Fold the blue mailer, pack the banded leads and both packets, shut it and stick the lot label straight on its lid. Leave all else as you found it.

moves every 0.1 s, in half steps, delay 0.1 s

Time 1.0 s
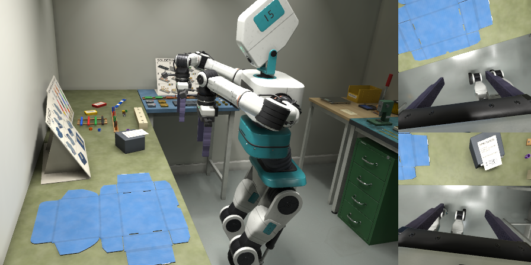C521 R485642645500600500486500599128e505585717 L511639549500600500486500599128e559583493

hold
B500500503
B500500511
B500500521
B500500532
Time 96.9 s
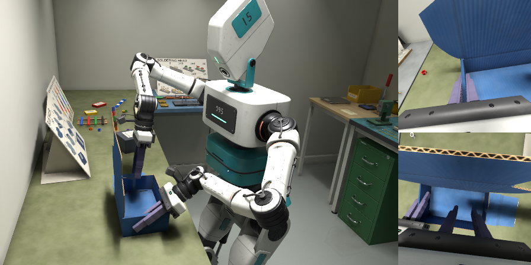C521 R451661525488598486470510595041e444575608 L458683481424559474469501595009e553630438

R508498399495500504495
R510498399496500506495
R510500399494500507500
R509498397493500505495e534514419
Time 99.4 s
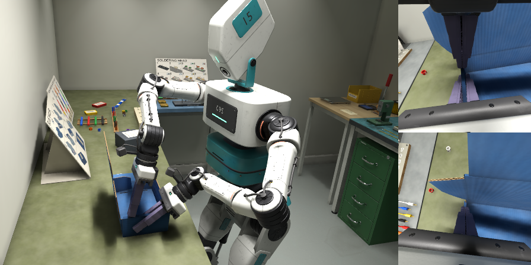C521 R455671480479596480469513594000e458587565 L458683481424559474469501595009e553630438

L497500499500496496509
L496498502499498498500
hold
L497498503
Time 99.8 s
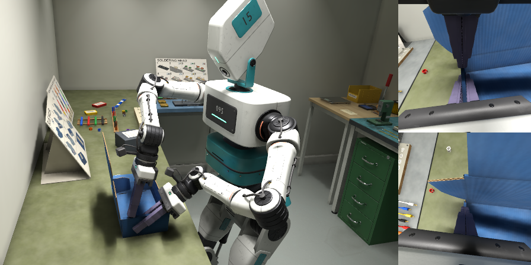C521 R455671479479596479469514594000e458587565 L458684480425560473467501594014e552630439

L497500497
L488500496498500501500
L480500493497500503500e487496501
L477502492
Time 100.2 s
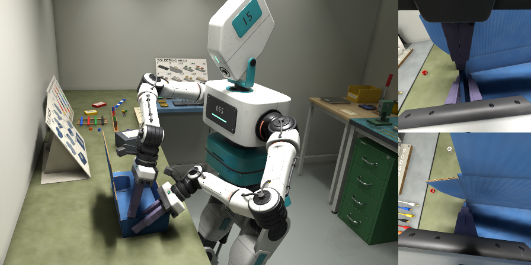C521 R455671479479595479469514594000e458587565 L456683480424559473467502594019e551630439

L477504492499500503500
L485508495
L493512499
hold
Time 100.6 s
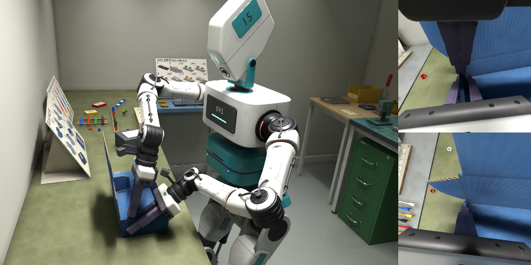C521 R455671479479595479469514594000e458587565 L453684479423558472467502594019e550630439

hold
hold
R503516501 L500504500500500500496
R502516504
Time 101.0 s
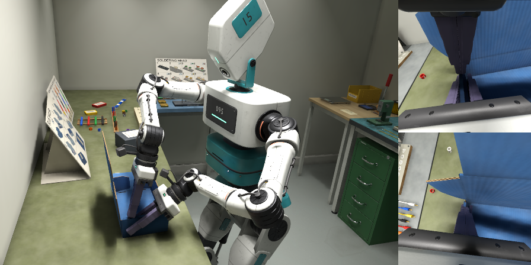C521 R455671479479595479469514594000e458587565 L453684479423558472467502594019e550631439

L497506499501500502500
R503516501501500497500 L495504498500500504500
L495506498498500505496
R503512501 L497508497
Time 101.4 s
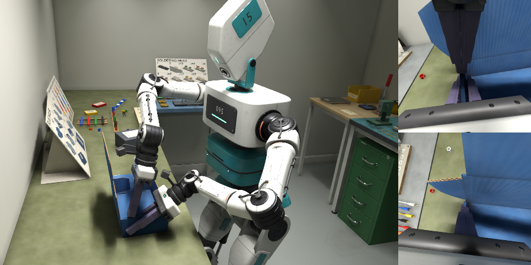C521 R455671480479596479470514594000e457587565 L452684478422556472467502594013e550631440

R503498501 L496510502499500503497
R503478507502496499500e499478509
R501456534503486501500 L498512501498502501497
R497448566506476504500 L499510498
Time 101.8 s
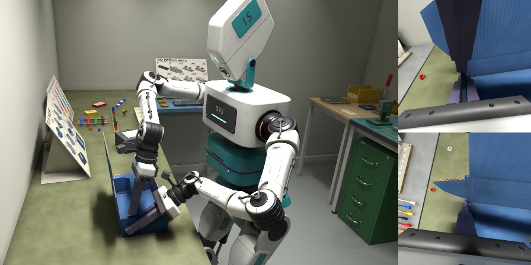C521 R456667481480596479467513593000e457585566 L452684479421555472467501594010e550632440

R496462595509466505500
R495480610511458506500e463466593
R496490606515450505500e467478589
R495494593516446502500e472494579
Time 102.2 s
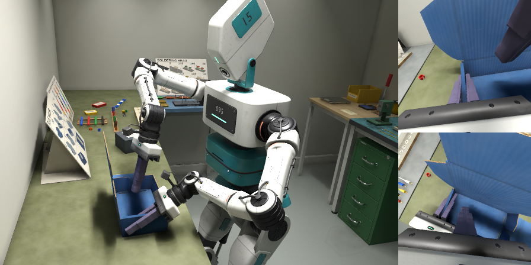C521 R455660502481596480442506581000e450576583 L452684479421555472468501595009e550632440

R493498578517446499500e478502567
R492500566516446498500e483506554
R492502560516446498500e487508547
R494502559516446498500
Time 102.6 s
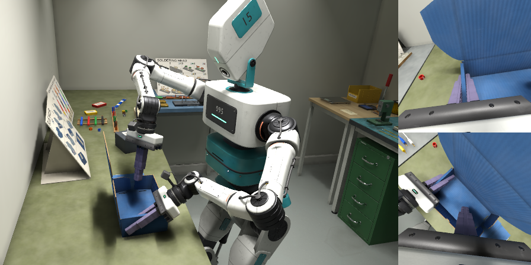C521 R454659519489598484414499551000e445576599 L452684479421555472468501595009e550632440

R493502561516446498500
R490502560516446498500
R484504561514446497500
R478508563512446497500e495510545
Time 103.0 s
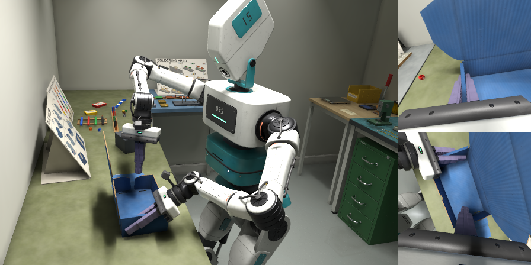C521 R452659532496600493401497511000e443578609 L452684479421555473468501595009e550632440

R473514561510450498500
R474516552509456496500
R478514537507466497500
R484508524504478498500
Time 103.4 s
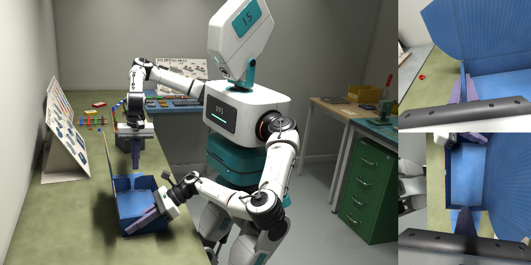C521 R447662545500600499403500475000e442582619 L452684479421555473468501595009e550632440

R492504512502490499500
hold
hold
hold
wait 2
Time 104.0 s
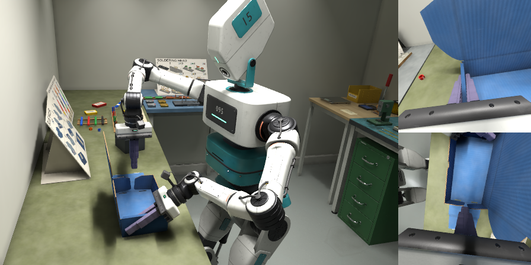C521 R446663547501600500405501468000e441583621 L452684479421555473468501595009e550632440

R497500497
hold
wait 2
R500506500500500500540
R498510501501500502540
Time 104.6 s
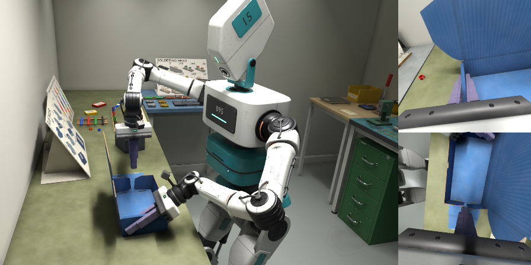C521 R445663547501600500405501468000e441583621 L452684479421555473468501595009e550632440

R498512501503500501540
R498512501502500499540
R496512502502500499540
R496512502501500502540
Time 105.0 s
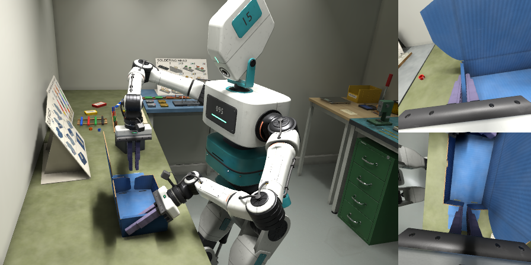C521 R445665547500600501405500468023e441584620 L452684479421555473468501595009e550632440

R500520500500500500532
R500528500
R497528499
R499524498e500502494
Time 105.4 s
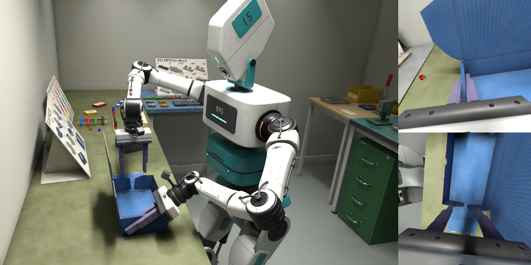C521 R445669547500600501405501468073e440586620 L452684479421555473468501595009e550632440

R500524500
R498520501
R498518501
hold
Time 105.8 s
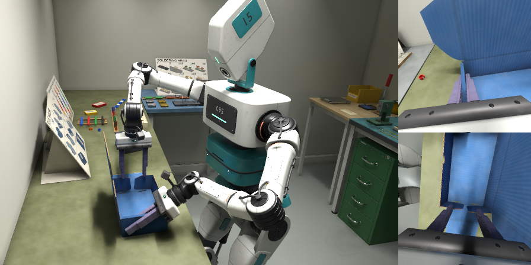C521 R445673547499600501405500469072e440587619 L452684479421555473468501595009e550632440

hold
R499518503502500499484
hold
hold
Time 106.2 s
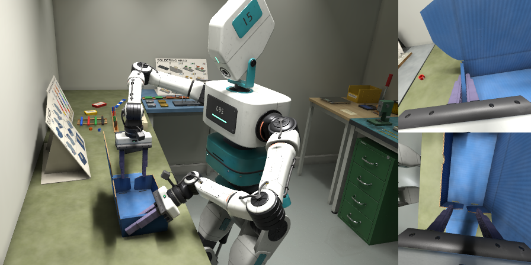C521 R445673547499600501405499469071e440587619 L452684479421555473468501595009e550632440

hold
hold
hold
R498512501
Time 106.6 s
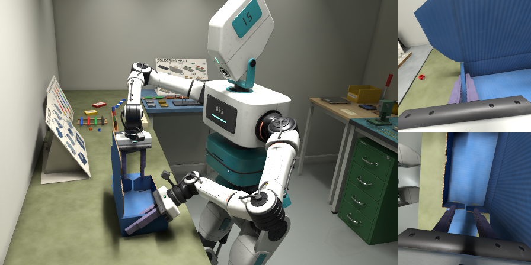C521 R445674547500600501405500469057e440587619 L452684479421555472468501595009e550632440

hold
R498514501
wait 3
L497512497498498505500
L491514495496498510500
L490518496494498511500
L490522496494498511500
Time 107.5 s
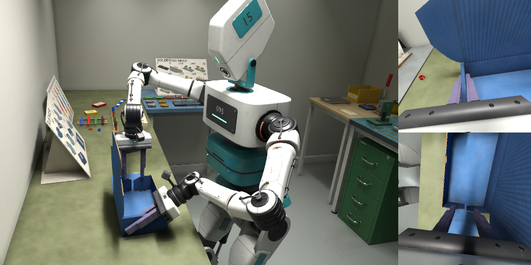C521 R445674547500600501405500468057e440587618 L451684479420553472468501595010e551633440

L491524495493498514500
L490526496493498514500
L490528496493498514500
hold
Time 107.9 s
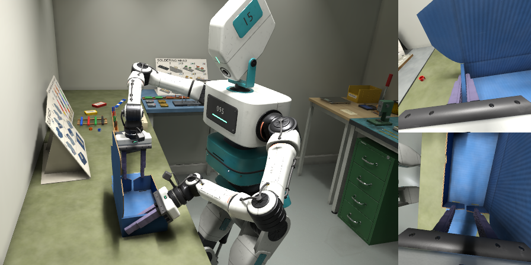C521 R445674547499600501405500468056e440587618 L451684479419551472468501595010e551633440

L491528495496498510500
L496524495497498503500
L498520496498498501500
L498512496498498501500
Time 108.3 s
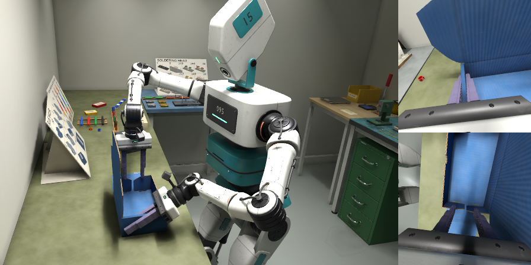C521 R445674547500600501405500468056e440587618 L451684479420553473468501595010e551633440

L498510496496498502500
R496514502500500500500
L497508497497498503500
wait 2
L497508497498498505508
hold
L497510497498498505500
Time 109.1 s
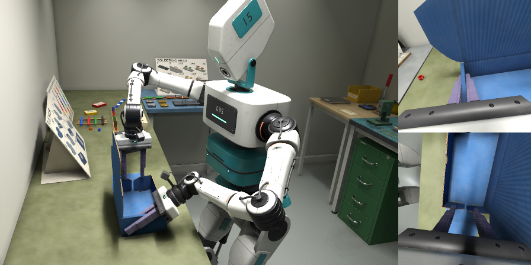C521 R445674547500600501405500468056e440587618 L451685479421554473468501595010e551633440

hold
L497510497498498505500
L497510497499498507500
L497514497497498510500e502512506
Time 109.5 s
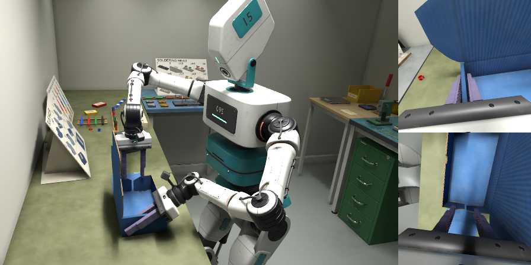C521 R445674547500600501405500468056e440587618 L451685479420554473468500595017e551633440

L494516496495498513500
L494520496493498516500
L494526496493498516500
L495532493492498516500
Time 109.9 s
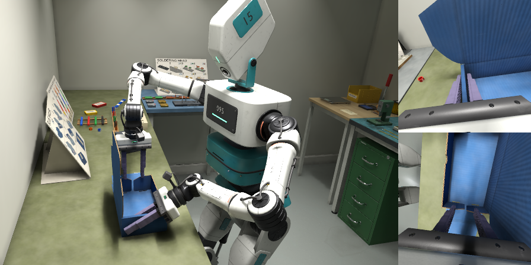C521 R445674547500600501405500468056e440587618 L450683479417549473468499595017e551633440

L495534493492496518500
hold
hold
L501544493498494505500
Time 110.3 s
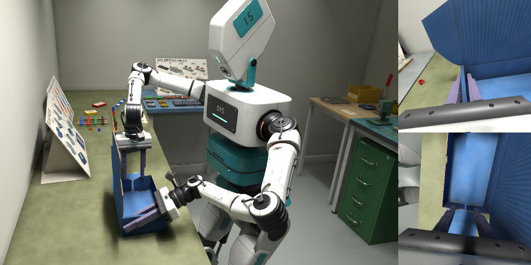C521 R445674547500600501405500468056e440587618 L450682479415545473470500595017e552634440

L502540495499494498500
L504534494502494495500
L502524495501494497500
L500514494497496503500
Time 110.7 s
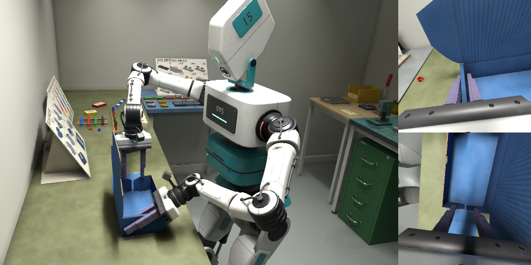C521 R445674547500600501405500468056e440587618 L451684479419553474469499595017e551633440

hold
hold
hold
L498508496499498498538
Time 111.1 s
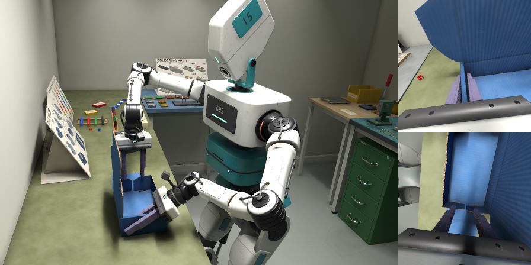C521 R445674547500600501405500468056e440587618 L451684479420554474469499595017e551633440

L502502499503498490500
L512478504500500496500e497480493
R497512503 L525458509498502496500
R500498504499502503500 L534446510497508482500
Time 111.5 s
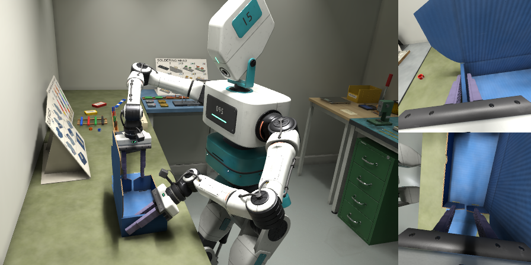C521 R445674547500600501405501468056e440587618 L452683480423558474469500595017e550630439

R499482509500504504500 L535438512494516466500
R497464523497516503500 L531442513494522455500
R494458537496528502500 L528452516494528448500
R491474547497538499500 L520466522491538452500
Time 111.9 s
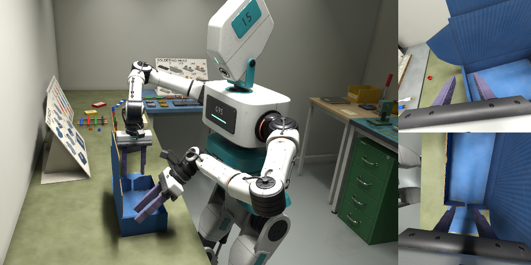C521 R445669549498600500403498474056e441585622 L460671482435573480480509598055e549617436

R487492548499544498500 L512482523490546459500
R486500549498544496500e512500551 L507494523489550463500
R486500549498544496500 L507500523491552467500
R489504546498546496500 L505502524491552467500
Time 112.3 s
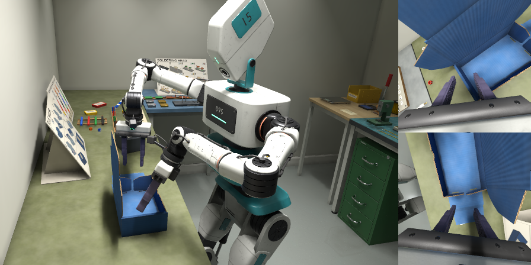C521 R442666560499600499400499505056e444584635 L463666487457590491517518597055e542606437

R488510539498546496500 L505504522489552468500
R487516531501544497500 L506506519490552470500e458478524
R489522522501544497500 L507512517492554471500
R492524516499544498500 L503526512496556474500
